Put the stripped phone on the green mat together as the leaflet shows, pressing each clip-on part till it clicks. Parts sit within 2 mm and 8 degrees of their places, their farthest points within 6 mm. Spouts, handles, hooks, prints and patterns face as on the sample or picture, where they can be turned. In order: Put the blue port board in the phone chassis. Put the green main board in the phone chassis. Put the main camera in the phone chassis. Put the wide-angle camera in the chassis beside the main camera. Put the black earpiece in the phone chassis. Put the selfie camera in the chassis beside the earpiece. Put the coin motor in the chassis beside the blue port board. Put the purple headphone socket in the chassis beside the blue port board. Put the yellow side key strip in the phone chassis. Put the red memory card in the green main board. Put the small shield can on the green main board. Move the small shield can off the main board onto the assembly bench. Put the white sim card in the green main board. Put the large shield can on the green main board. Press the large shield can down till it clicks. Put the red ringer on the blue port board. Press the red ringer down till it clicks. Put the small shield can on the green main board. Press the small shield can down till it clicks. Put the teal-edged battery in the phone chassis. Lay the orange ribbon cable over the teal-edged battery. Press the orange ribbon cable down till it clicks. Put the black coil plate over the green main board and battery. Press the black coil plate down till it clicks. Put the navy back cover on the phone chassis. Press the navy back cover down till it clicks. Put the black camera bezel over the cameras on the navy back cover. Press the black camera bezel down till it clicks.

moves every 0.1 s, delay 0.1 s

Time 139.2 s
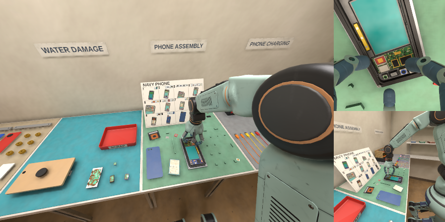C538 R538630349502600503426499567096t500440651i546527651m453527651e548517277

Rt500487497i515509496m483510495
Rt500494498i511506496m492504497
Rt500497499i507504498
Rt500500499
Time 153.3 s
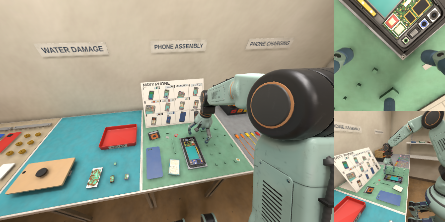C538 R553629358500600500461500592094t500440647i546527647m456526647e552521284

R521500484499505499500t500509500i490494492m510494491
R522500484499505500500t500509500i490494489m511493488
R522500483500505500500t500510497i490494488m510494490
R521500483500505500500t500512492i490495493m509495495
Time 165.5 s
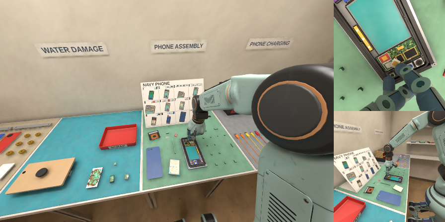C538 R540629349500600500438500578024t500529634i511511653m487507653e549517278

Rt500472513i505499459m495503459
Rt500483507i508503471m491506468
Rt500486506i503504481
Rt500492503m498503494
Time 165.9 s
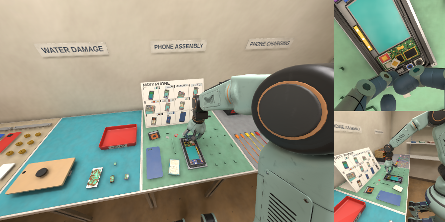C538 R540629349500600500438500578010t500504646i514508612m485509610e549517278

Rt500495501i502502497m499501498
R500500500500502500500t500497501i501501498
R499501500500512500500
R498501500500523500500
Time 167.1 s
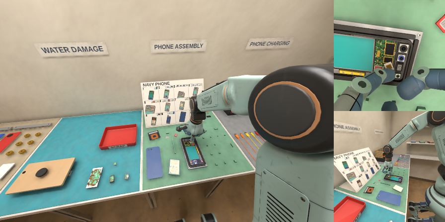C538 R538631349500600500536500593009t500500647i516510608m484510608e548518279

R497501500500533500500
R496501500500533500500
R496502500500533500500
R497502500500533500500
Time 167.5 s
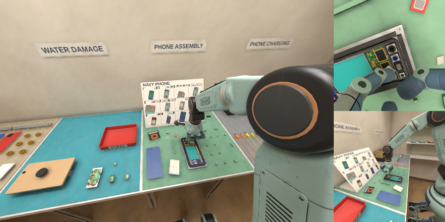C538 R536631349500600500576500565009t500500647i516510608m484510608e548518279

R497502500500533500500
R497502500500532500500
R497502500500526500500
R498502500500519500500
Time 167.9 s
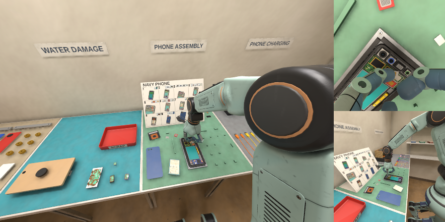C538 R535632349500600500597500525009t500500647i516510608m484510608e547519280

R499501500500511500500
R500501500
hold
hold
hold
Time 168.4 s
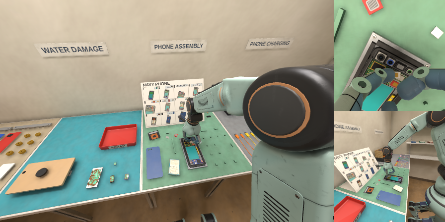C538 R535633349500600500599500515009t500500647i516510608m484510608e547519280

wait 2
R500501500
R500503500
R500503500
R500503500
hold
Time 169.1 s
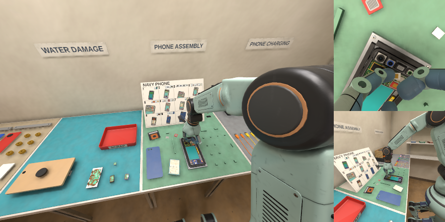C538 R535633349500600500599500516009t500500647i516510608m484510608e547519280

hold
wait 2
R501500500
R502500500
R502500500
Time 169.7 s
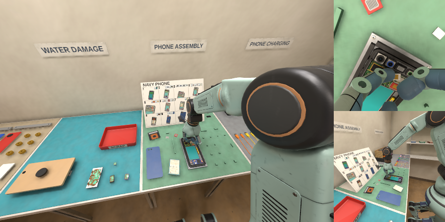C538 R535634349500600500599500516010t500500647i516510608m484510608e547519281

R502500500
R503500500
hold
R502500501
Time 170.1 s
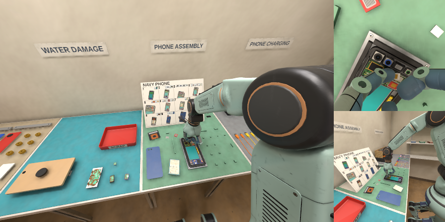C538 R536634349500600500599500516010t500500647i516510608m484510608e547519281

R502500501
R503500500
R503500500
hold
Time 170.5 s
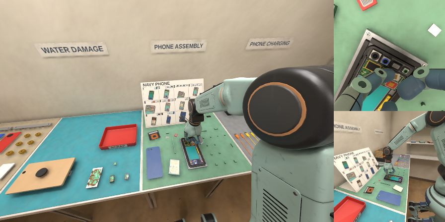C538 R537634350500600500599500516010t500500647i516510608m484510608e548519281

R502500501
R503500501
hold
hold
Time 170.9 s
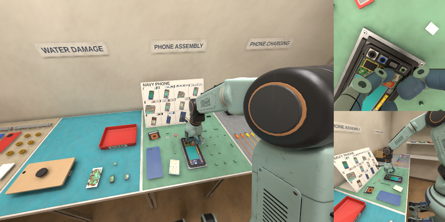C538 R538634350500600500599500516010t500500647i516510608m484510608e548519281

hold
hold
Rt500501499
hold
R500498500
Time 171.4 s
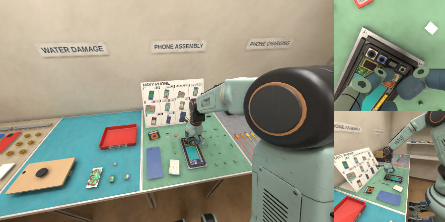C538 R538634350500600500599500516010t500499647i516510608m484510608e548519281

R498494498
R495489495
R495489494
hold
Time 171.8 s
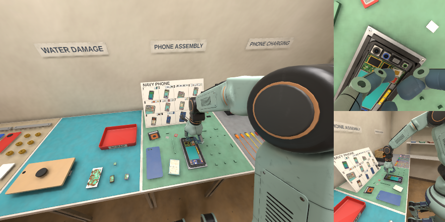C538 R536630348500600500599500516010t500500646i516510608m484510608e548517278

hold
hold
R500500499500490500500
R501501499500478500500
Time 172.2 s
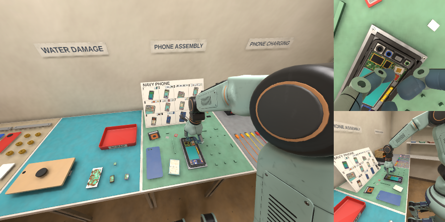C538 R536630348500600500598500521010t500500646i516510608m484510608e548517277

R502501499500472500500
R502501499500469500500
R502501498500467500500
R502501498499467500500
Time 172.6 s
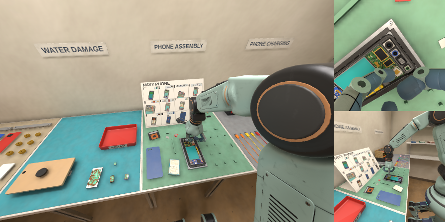C538 R537630348500600500582500557010t500500646i516510608m484510608e548517277

R502502498499467500500
R502502499500467500500
R502502499500467500500
R502501498500468500500
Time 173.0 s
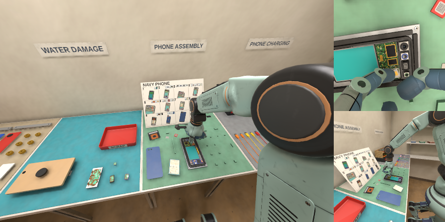C538 R538631347500600500539500592010t500500646i516510608m484510608e548517277

R502502498500468500500
R502502499500468500500
R501502500500473500500
R501502500500481500500
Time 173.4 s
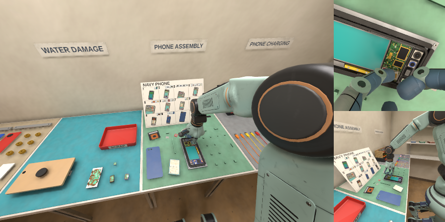C538 R539632346501600500494500600010t500500646i516510608m484510608e548517277

R500501499500490500500
R500500499
hold
hold
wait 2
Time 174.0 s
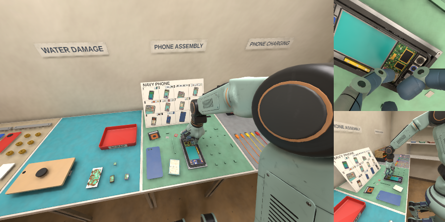C538 R539632346501600500485500599010t500500646i516510608m484510608e548517277

hold
R500501501
R501504501500499501500
R501505501
R500504500
hold
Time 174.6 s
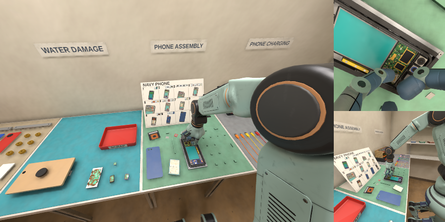C538 R539634346500600500484500599010t500500646i516510608m484510608e548518278

hold
Rt500499501
R500501501
hold
R500502501
R500502502
R500500500
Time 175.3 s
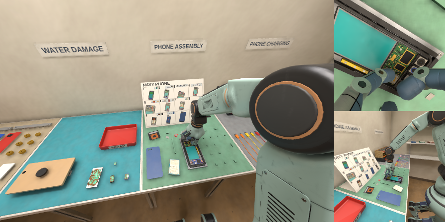C538 R539634347500600500484500599010t500501646i516510608m484510608e548518279

R500501500
hold
R500501500
hold
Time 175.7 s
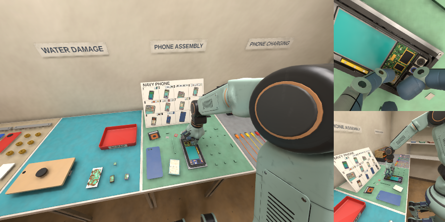C538 R539634347500600500484500599010t500500647i516510608m484510608e548518279

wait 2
R500500500
R501498499t500498501
R504493496
R506489494t500499500
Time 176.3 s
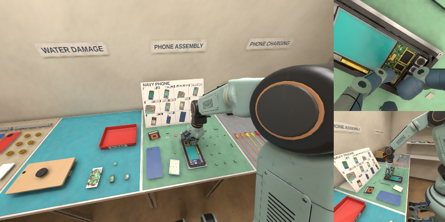C538 R539633346500600500484500599010t500499647i516510608m484510608e549517277

R504491496t500501499
hold
Rt500501500
hold
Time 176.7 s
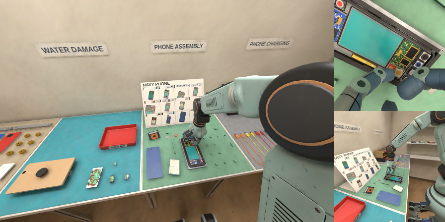C538 R541630345500600500484500599010t500500647i516510608m484510608e549516275

R500501500
R497504503
R494507506
R495505505
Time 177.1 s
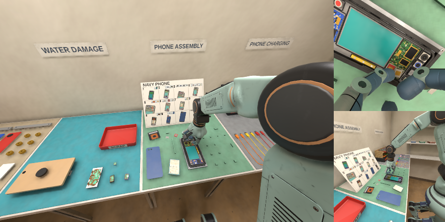C538 R540631346500600500484500599009t500500647i516510608m484510608e549517277

hold
R500500500
hold
hold
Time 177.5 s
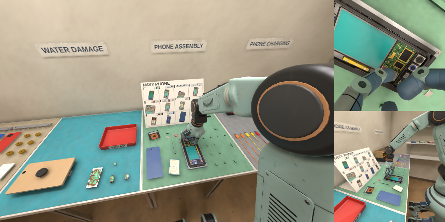C538 R539632347500600500484500599009t500500647i516510608m484510608e549517278

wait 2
R500501500
R500503500
R500504499
R500504499
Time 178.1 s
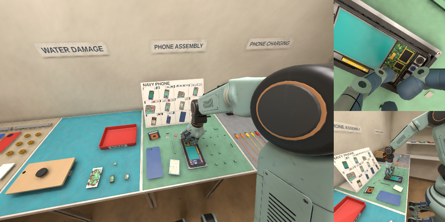C538 R539633346500600500484500599009t500500647i516510608m484510608e549518278

R500502500
R500500500
hold
hold
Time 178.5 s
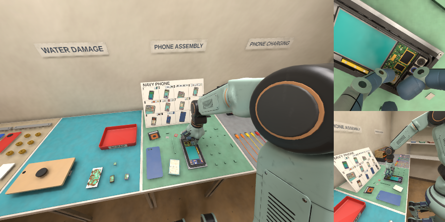C538 R539634346500600500484500599010t500500647i516510608m484510608e548518278

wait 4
R500500501
R500501502
R500501502
R500501502500501500500
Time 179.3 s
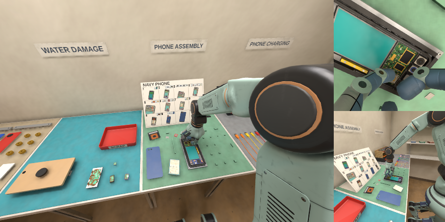C538 R539634347500600500484500599010t500500647i516510608m484510608e548518279

R499501502
R500500500500500500500
R500501500
R500501500
hold
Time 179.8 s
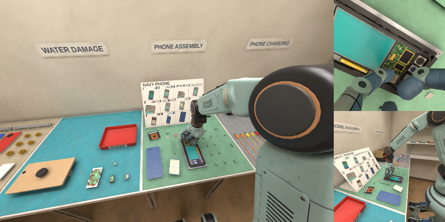C538 R539634347500600500485500599009t500500647i516510608m484510608e548518279

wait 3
R500500500
R501497499t500500499
R503492496
R506489494
R505492496t500500501
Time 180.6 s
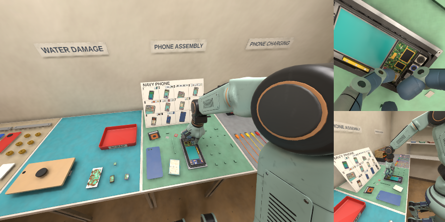C538 R540632346500600500485500599010t500500646i516510608m484510608e549516276

R501497499
hold
R500500500
hold
